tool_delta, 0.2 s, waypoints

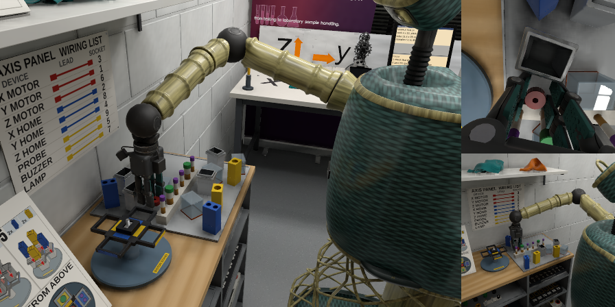R -205 593 828, 0 100 0, 46 0 89, 30. Camera 653, 2 48 88, 100 -3 0

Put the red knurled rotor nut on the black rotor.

R499496467500500493492
